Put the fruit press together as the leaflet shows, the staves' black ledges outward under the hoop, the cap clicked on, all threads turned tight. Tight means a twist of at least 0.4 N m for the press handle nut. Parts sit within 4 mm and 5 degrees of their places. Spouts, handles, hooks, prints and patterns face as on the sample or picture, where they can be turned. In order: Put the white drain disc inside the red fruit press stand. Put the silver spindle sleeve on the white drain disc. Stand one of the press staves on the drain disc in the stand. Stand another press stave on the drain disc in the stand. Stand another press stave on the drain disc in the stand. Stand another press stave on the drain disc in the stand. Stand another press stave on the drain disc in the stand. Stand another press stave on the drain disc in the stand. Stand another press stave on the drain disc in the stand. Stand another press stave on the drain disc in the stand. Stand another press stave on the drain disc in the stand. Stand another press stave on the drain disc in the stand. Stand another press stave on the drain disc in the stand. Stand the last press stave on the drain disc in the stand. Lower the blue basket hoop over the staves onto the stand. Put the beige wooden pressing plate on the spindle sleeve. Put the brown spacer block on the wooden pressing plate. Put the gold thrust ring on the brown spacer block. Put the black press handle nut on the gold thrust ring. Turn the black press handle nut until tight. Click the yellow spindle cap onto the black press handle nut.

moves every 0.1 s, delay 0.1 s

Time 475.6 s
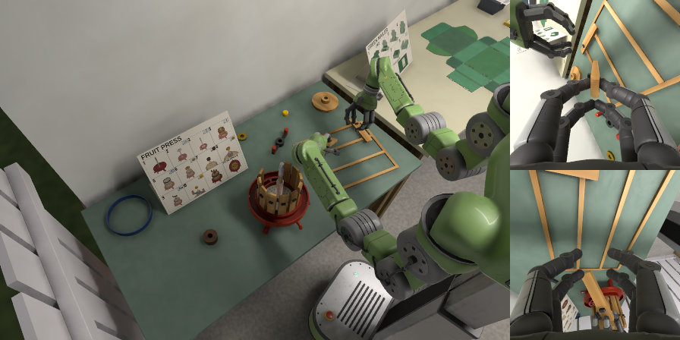C556 R609777495483595474538482409036t519474647i518526647m482526647r482474647e641720437 L561766461537570561487569429006t519511646i518489646m482495645r482505645e572723352

R519524523502552482500 L442483486473488508500
R520524523503552483500 L443484482475490512500
R520524523505552485500 L445484477475491514500
R519523522506552488500 L449484474474489511500
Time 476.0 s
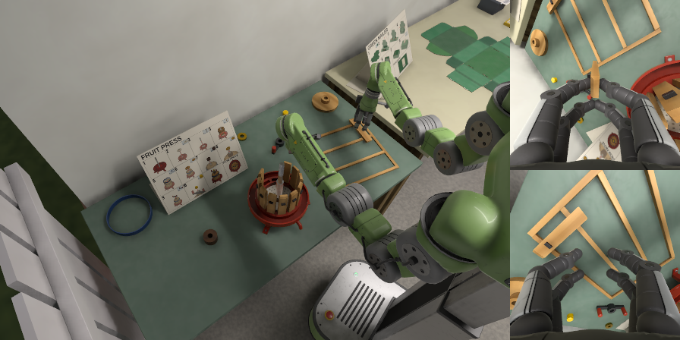C556 R619789507493599489450487414036t519474647i518526647m482526647r482474647e641725439 L532759452513594531493532405006t519511646i518488646m482495645r482505645e563707363

R518523521507550490500e500505502 L454484473474486509500e480463528
R515523518507543492500e500499502 L462488474477486507500e483474524
R512522514506534494500e500497502 L471493476482489506500e486484518
R507519507504520497500e499497503 L483499480489493504500e493494509
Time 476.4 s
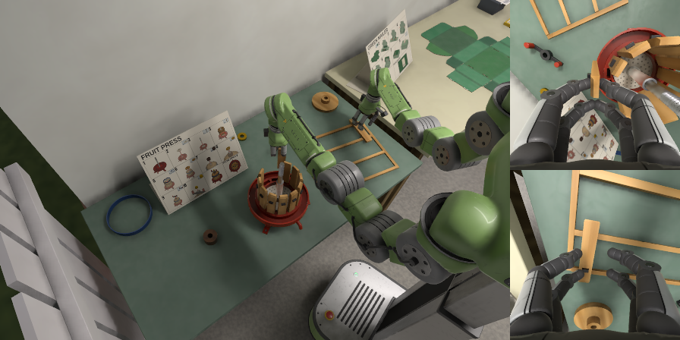C556 R625798514500600498412499453036t519474647i518526647m482526647r482474647e642726440 L518755442502600505508504400006t519511646i518488646m482495645r482505645e556697372

R503516502502508499500 L494505485495496502500
R501509499 L500505491498499501500
hold
R500500499501500500500
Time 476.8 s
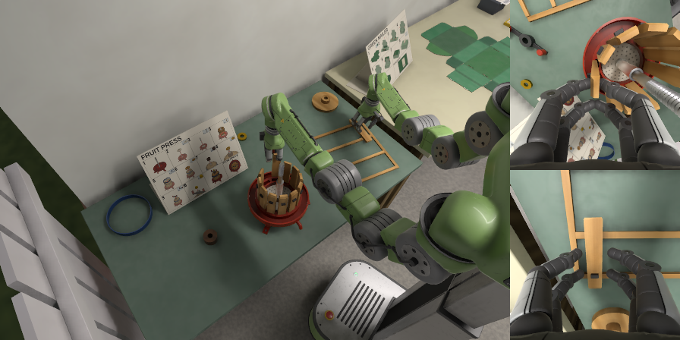C556 R626802515501600500409501459036t519474647i518526647m482526647r482474647e642726441 L516756438500600500511500401006t519511646i518488646m482495645r482505645e556698372

R500501499
hold
R500501498 L500501498
R500505498 L500503495
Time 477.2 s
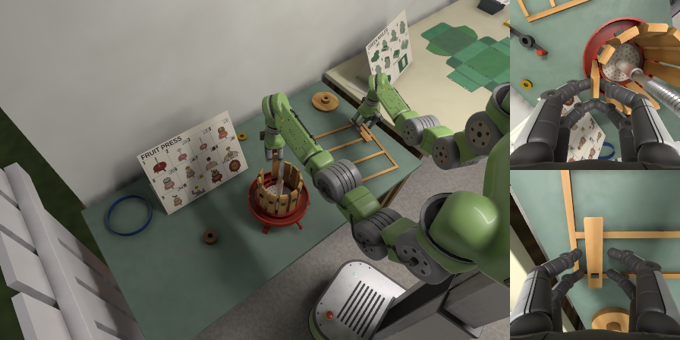C556 R625802515501600500409501459036t519474647i518526647m482526647r482474647e642727441 L516757438500600500511500401006t519511646i518488646m482495645r482505645e556698372

R500510499 L501504492
R500515499 L501506494499500499500
R500516499 L500507497
R500515499 L500508499500500500500
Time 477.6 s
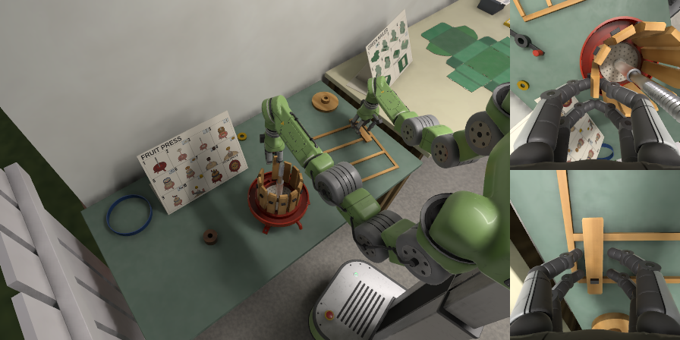C556 R625809515501600500409501459036t519474647i518526647m482526647r482474647e642727442 L516759437501600499511499401006t519511646i518488646m482495645r482505645e556699371

R500510500 L501509499
R501506499 L501508499
L500507498
L500504498
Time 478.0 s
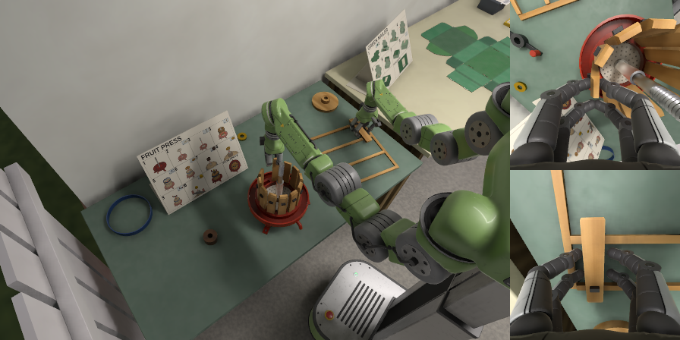C556 R626811515501600500409501459036t519474647i518526647m482526647r482474647e642727443 L516763437501600499511499401006t519511646i518488646m482495645r482505645e556701371

hold
hold
Rt500505500i500494500m500495500r500505500 L501506499t500491496i500513494m500512494r500488494
L501511499t500501500i500501500m500501500r500499500
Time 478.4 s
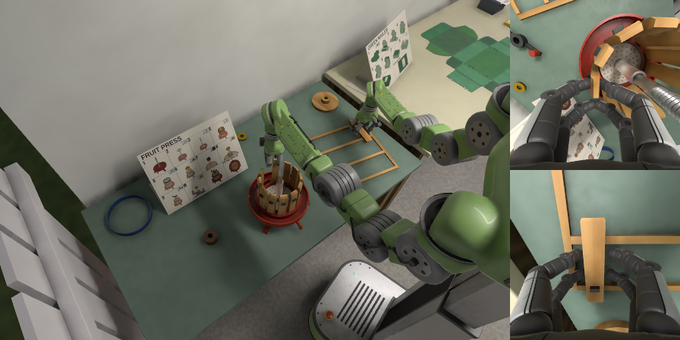C556 R626811515501600500409501459031t519477647i518524647m482524647r482476647e642727443 L517764437501600499511499401007t519511646i518488646m482495645r482505645e556702371

Rt500505500i500494500m500495500r500505500 L500510498i500499500m500499500r500501500
Ri500499500m500495500r500505500 L500505498t500501500i500499500m500499500r500501500
Rt500503499i500495498m500495498r500504498 Lt500501499i500498499m500498499r500502499
Rt500508497i500487495m500488496r500512496 L501500498t500502500i500498500
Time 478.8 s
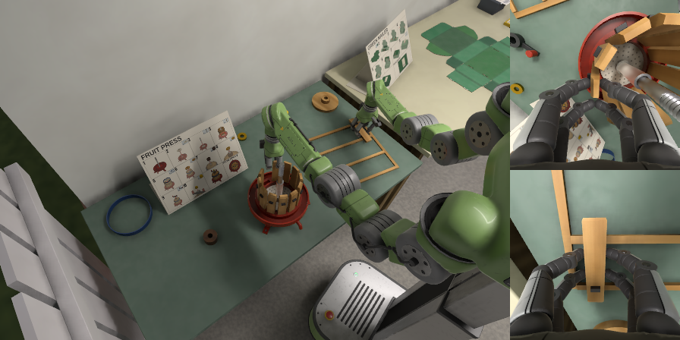C556 R626811515501600500409501459028t519479647i518522647m482522647r482478647e642727443 L516766437501600499511499401011t519513646i518486646m482492646r482508646e556703371

Rt500513495i500479492m500481492r500519492 L500494499t500509500i500491500m500488500r500512500
R500499499t500514495i500479492m500480492r500520492 L500487499i500493500m500488501r500512501
R500492499 L502477501502501499500t500505500i500496500m500490501r500510501
R499483498500498501500m500481493 L507472506505503498500m500495501r500505501
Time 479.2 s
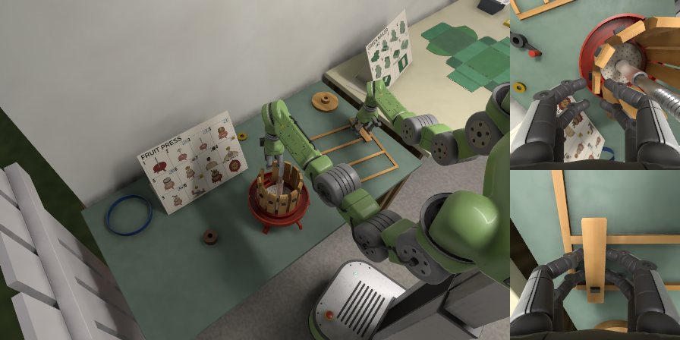C556 R626810515501600500409501459025t519480646i518521646m482520646r482479646e642727442 L517760437501600500510500401026t519521646i518479646m482482646r482519646e556700371

R495473493499491502500 L516479518513505495500
R491467488498481502500 L525491528520508491500
R484469481496467504500 L531498528524510490500
R479474476494456507500 L534502524526511490500
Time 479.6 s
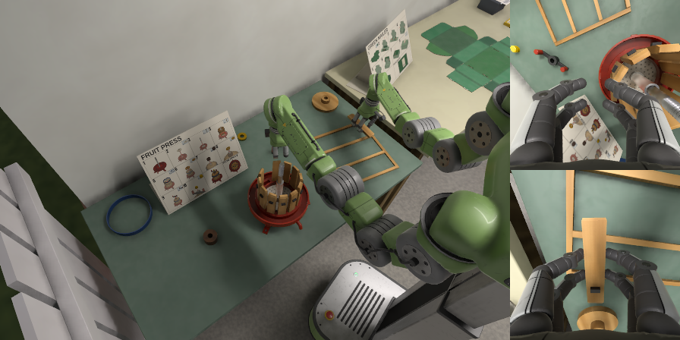C556 R621797511497600497424496435025t519480646i518521646m482520646r482479646e642726438 L527754449513596525501525403026t519521646i518479646m482480647r482520647e559704367

R476476473495452509500 L539507517526511490500
R476477473496452510500 L543508511526510491500
R476477473497452511500 L546507504527511493500e521540468
R476477473498451512500 L548506500529511496500t500500501
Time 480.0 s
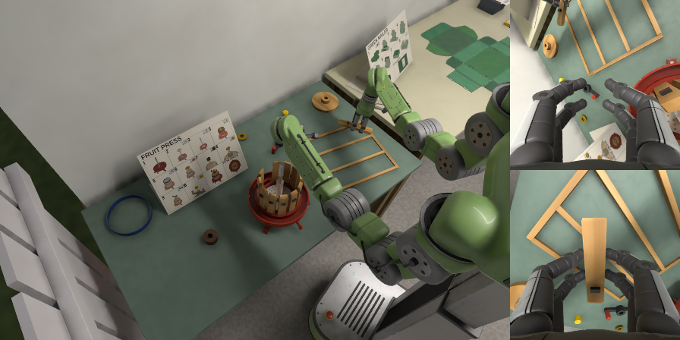C556 R611786500489599487487485402025t519480646i518521646m482520646r482479646e640723434 L545756455531578555492559420026t519521646i518479646m482480647r482520647e566719355

R477477472499452514500 L549506497530511499500
R477478473499453515500 L549504495530510502500
R477479474500455515500 L546503495527508504500
R479480476501459515500 L541504498523507504500
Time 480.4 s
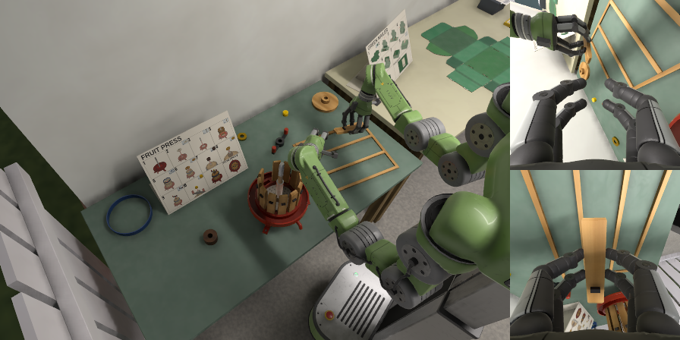C556 R600776488481595476556490418025t519480646i518521646m482520646r482479646e639718430 L566757454539551577480586453026t519521647i518479646m482480647r482520647e578734338

R482483480502466514500e497483496 L530507505516504503500e509511488
R486487484502473512500 L520509511509502502500e505507499
R490491488501480508500 L512507512
R494495492500487505500 L507507509501500500500
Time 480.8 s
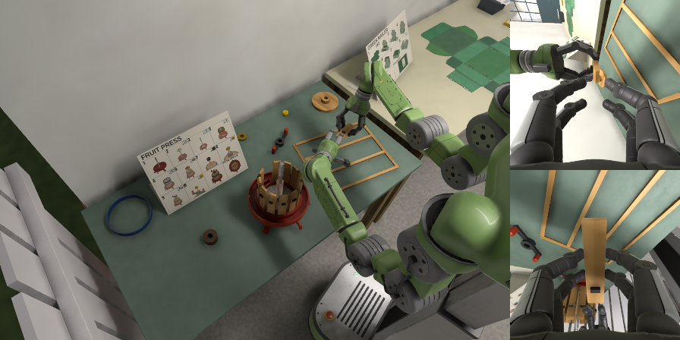C556 R594770481477592470586505448025t519480646i518521646m482520646r482479646e638714428 L576759458541540582476591468026t519521647i518479646m482480647r482520647e581738336

R497497496500494503500
hold
hold
hold
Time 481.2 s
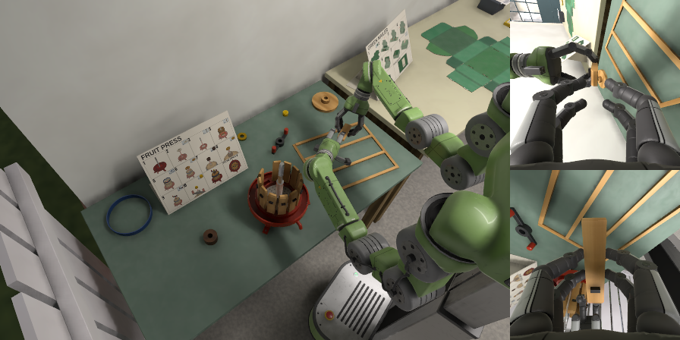C556 R593769480476592469588507453025t519480646i518521646m482520646r482479646e638713428 L577760460541539582476592468026t519521647i518479646m482480647r482520647e581738336

hold
hold
L502503504t500494500i500504501m500505500r500495500
R500500499 L505505508500500499500
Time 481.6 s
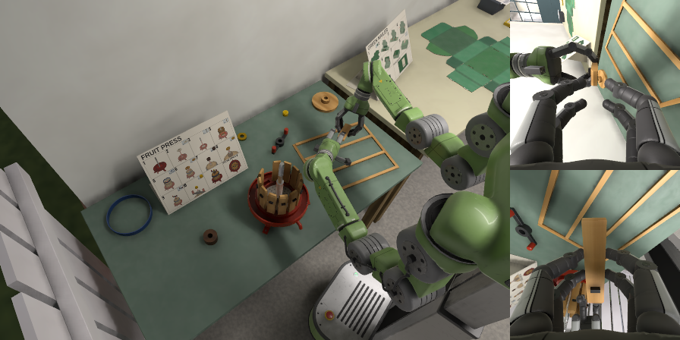C556 R593769480476592469588507453025t519480646i518521646m482520646r482479646e638713428 L577760460541540582476592468024t519520647i518480646m482480647r482520647e581738337

L507506512t500494499i500504500m500505500r500495500
L508507513t500494500i500506500m500505500r500495500
L506505511499500500500t500495500i500506500m500505500r500495500
L505504506t500495500i500505500m500505500r500495500
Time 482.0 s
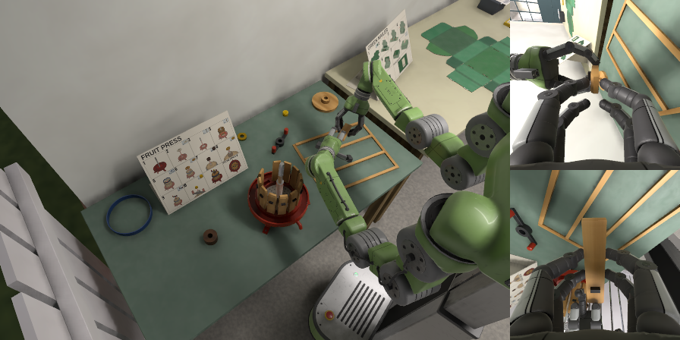C556 R593769480476592469588507453025t519480646i518521646m482520646r482479646e638713428 L581763466541540582477592467010t519512647i518486647m482487647r482513647e581737342

L502502502t500499500i500501500m500505500r500495500
Li500500499m500505500r500495500
Lm500505500r500495500
Lt500498499i500503499m500501499r500499499
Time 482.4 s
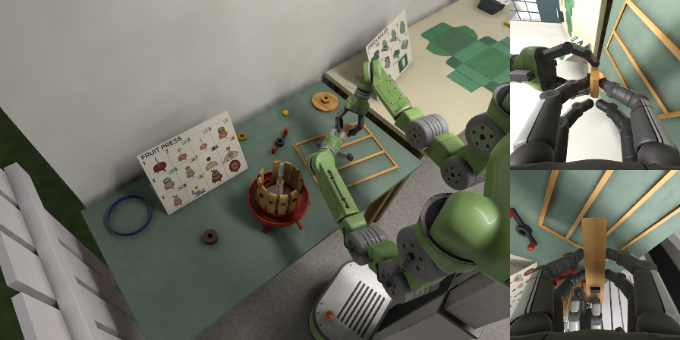C556 R593769480476592468588507453025t519480646i518521646m482520646r482479646e638713428 L581763467541540582477591467008t519511647i518487647m482493646r482507646e581737342

Lt500491496i500513495m500509495r500491495
Lt500485493i500522490m500518490r500482490
Lt500481490i500528486m500524486r500476486
Lm500522487r500478487
L500500499i500526487
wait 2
Lm500500499r500500499
Lm500493501r500504500
Lr500505500
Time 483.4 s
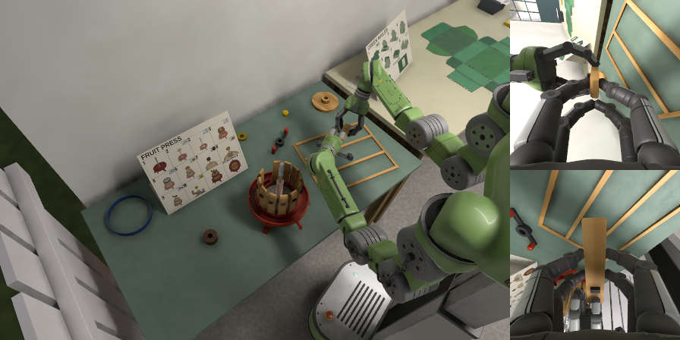C556 R593769480476592468588507453025t519480646i518521646m482520646r482479646e638713428 L581763467541540582477591467006t519510646i518488646m482494645r482506645e581737343

Lm500493502r500506500
Lr500506501
Lr500507501
Lr500507501
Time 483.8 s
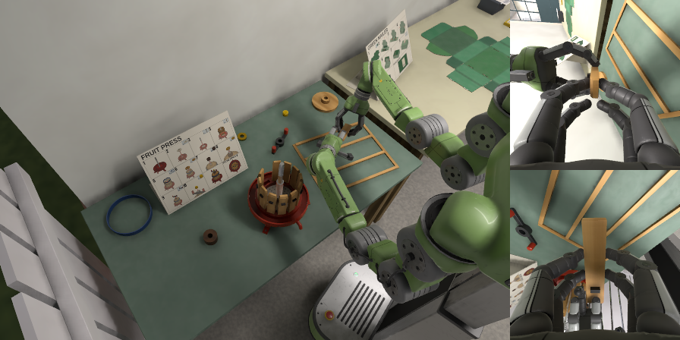C556 R593769480476592468588507453025t519480646i518521646m482520646r482479646e638713428 L581763467541540582477591467006t519510646i518488646m482486647r482514645e581737343

hold
hold
Rt500507497i500490497m500490497r500510497 L500500498
R500500498t500501500i500499500m500499500r500501500
Rt500499500i500501500m500501500r500499500
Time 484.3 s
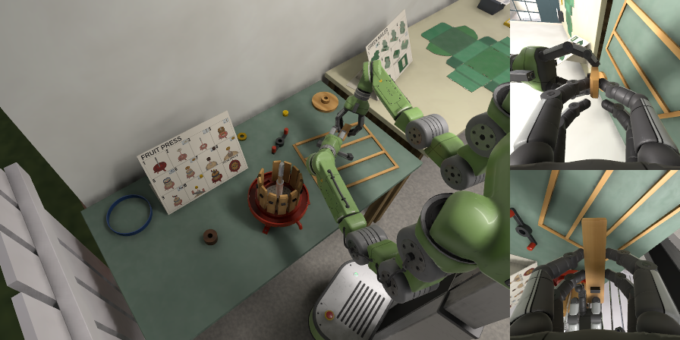C556 R593769480476592468588507453027t519479647i518522647m482521646r482478646e638713428 L581763467541540582477591467006t519510646i518488646m482486647r482519646e581737343

Rt500499500i500501500m500501500r500499500 L500500498
Rt500498500i500502500m500502500r500498500
Rt500497500i500502500m500502500r500498500 L499501497
R501498499i500502500m500502500r500498500 L495503492499500500500
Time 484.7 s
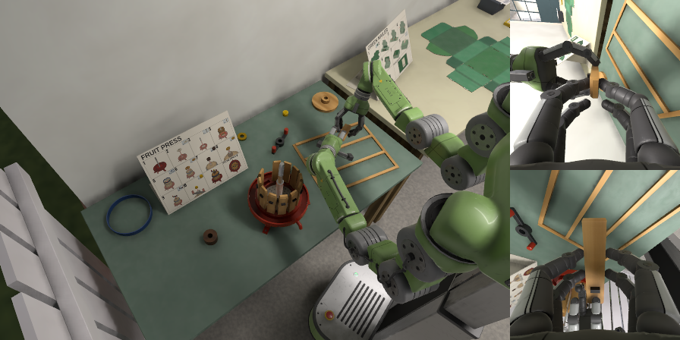C556 R593769480476592468588507453031t519476647i518524647m482523646r482476646e638713428 L581763467541540582477591467006t519510646i518488646m482486647r482519646e581737342

R501495500t500498500i500502500m500502500 L488503487497499499500
R502491502m500502500r500499500 L474496484490495498500
R503488504501499500500r500499500 L461488483482490498500
R504485505503498500500r500499500 L452483485477486498500
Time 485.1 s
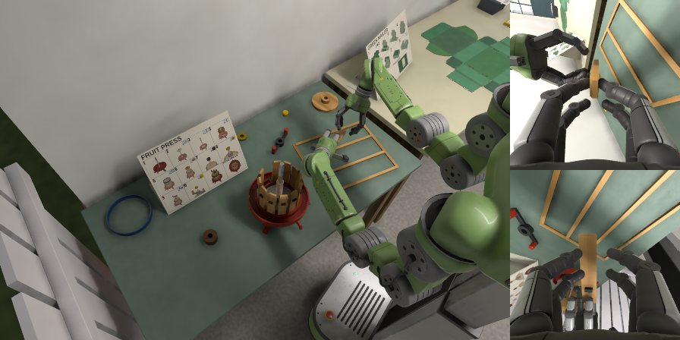C556 R594765482476592469588507453035t519474647i518526647m482525647r482475646e638711429 L570761461536551578481586452006t519510646i518488646m482486647r482519646e579734341

R505484504506496500500 L447482486474482498500
R505488500509492502500 L444482487473479498500
R504493495509489504500 L443484487474477498500
R504496491503492508500 L442490488475474498500
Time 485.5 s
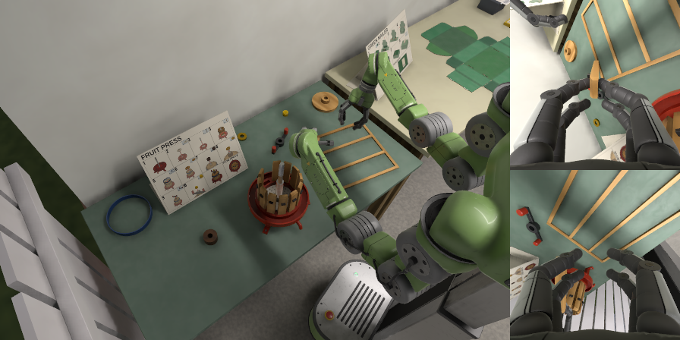C556 R596760482476594477592515464035t519474647i518526647m482526647r482474646e639710425 L546755455518577561503562421006t519510646i518488646m482486647r482519646e571723350

R504497488496497510500 L442495489476471498500
R505498489492501507500e506502501 L443501489477469498500
R505499492492503503500 L444504486477469499500
R504499496494504498500 L450502477476475499500
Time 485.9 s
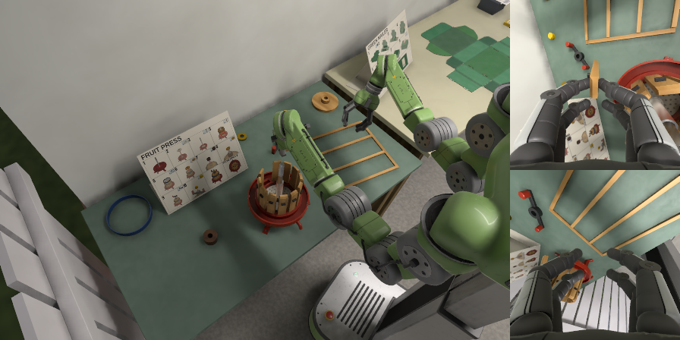C556 R597759478467589470590521463035t519474647i518526647m482526647r482474646e642711424 L520755450500594534542531415006t519510646i518488646m482486647r482519646e561708363

R502498499496505493500 L459498468476482498500
R500498501499505492500 L472497465479488497500e478469517
R500498501500503494500 L484499468484493497500e484482511
R501499500500502495500 L494503476490497499500e493494504
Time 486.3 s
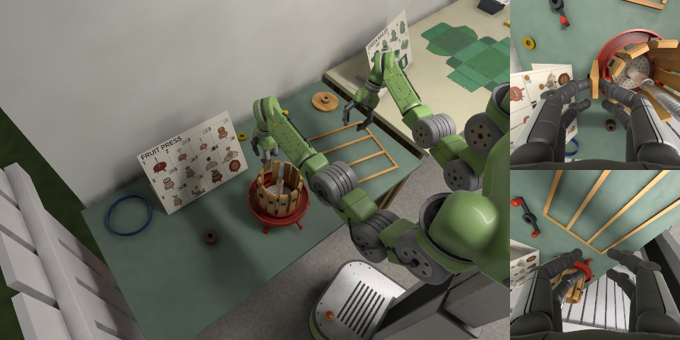C556 R598758479473591468589511457035t519474647i518526647m482526647r482474646e641709426 L507755436500600504559504419006t519510646i518488646m482486647r482519646e552696370

R501499500500502497500 L502506485495499500500
L504506492
hold
hold
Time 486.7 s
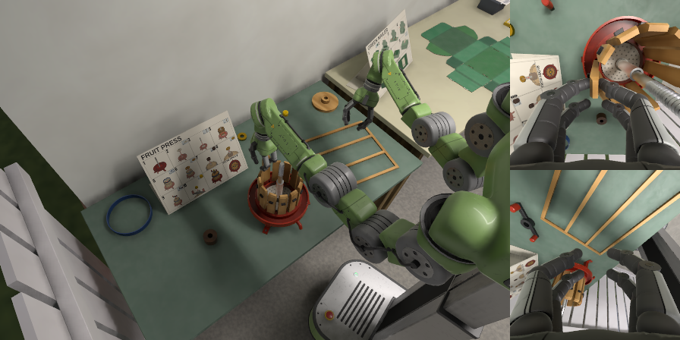C556 R598758479475592469589509455035t519474647i518526647m482526647r482474646e640708426 L507757432499600500559500420006t519510646i518488646m482486647r482519646e552697369

hold
Lr500507501
hold
Lr500507501
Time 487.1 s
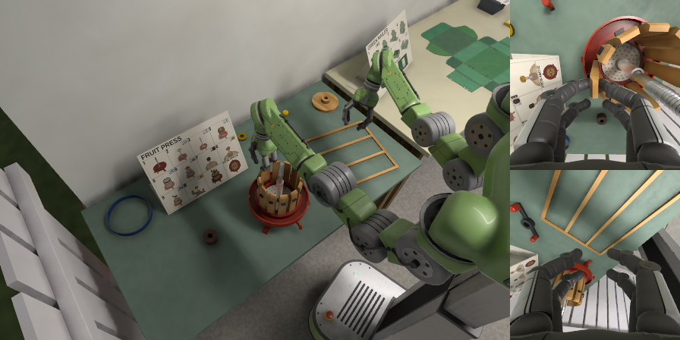C556 R598758479475592469589509455035t519474647i518526647m482526647r482474646e640709426 L507757432499600499559500420006t519510646i518488646m482486647r482523647e552697369

Lr500507500
Lr500507500
R500501498500500499500 Lr500506500
hold
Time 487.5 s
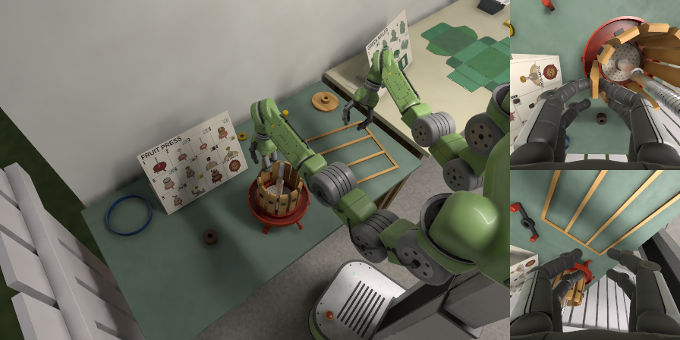C556 R598758479476592469589508455035t519474647i518526647m482526647r482474646e640708426 L507757432499600499559500420006t519510646i518488646m482486647r482531647e552697369

hold
hold
L503503496501501501500
L505505493502501501500
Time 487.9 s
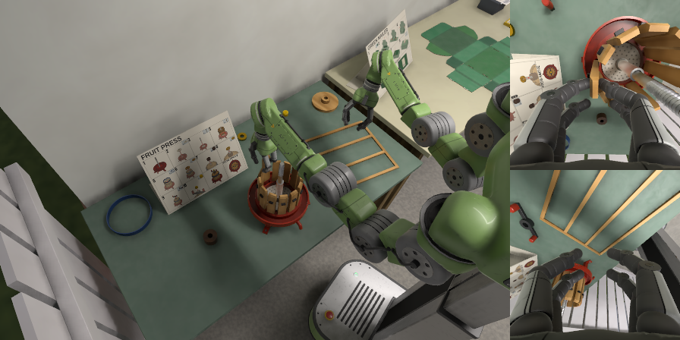C556 R598758479476592468589508455035t519474647i518526647m482526647r482474646e640708426 L508758432499600500559501419006t519510646i518488646m482486647r482532647e553698368

L504506494
L501506497
R500500499 L500508499
L499509499
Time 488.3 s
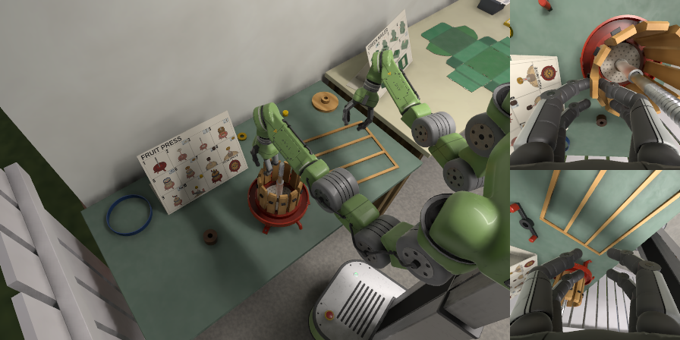C556 R598758479476592469589508455035t519474647i518526647m482526647r482474646e640708426 L508760431499600501559502419006t519510646i518488646m482486647r482532647e554701367

L500509499
L500508498
hold
hold
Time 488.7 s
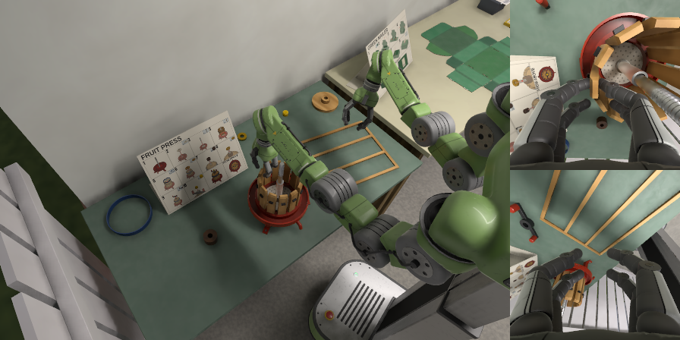C556 R598758479476592469589508455035t519474647i518526647m482526647r482474646e640708426 L508763431499600501559502419006t519510646i518488646m482486647r482532647e554702367

hold
hold
L501504499
L501508499
L500509498
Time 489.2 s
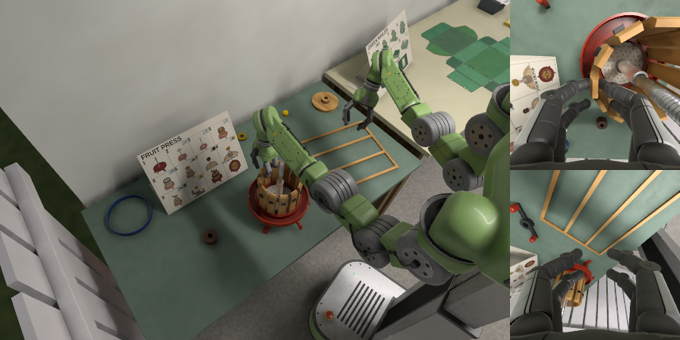C556 R598758479476592469589508455035t519474647i518526647m482526647r482474646e640708427 L508764431499600501559502419006t519510646i518488646m482486647r482532647e554703367

L500508498
hold
hold
hold
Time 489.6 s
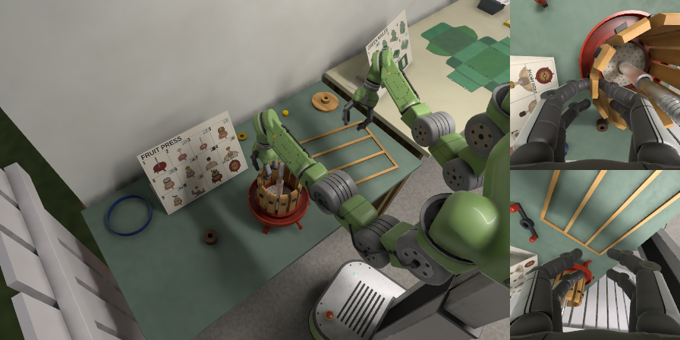C556 R598758479476592469589508455035t519474647i518526647m482526647r482474646e640708426 L508766431499600501559502419008t519510646i518487647m482486647r482532647e554704367

hold
Lt500487494i500520491
Lt500495498i500507498
Lt500501500i500499500
Lt500501500i500499500m500498500r500502500
Lt500502500i500499500m500497500r500503500
Lt500502500i500498500m500496500r500504500
Lt500507500i500493500m500493500r500506500
Lt500515500i500487500m500488500r500510500
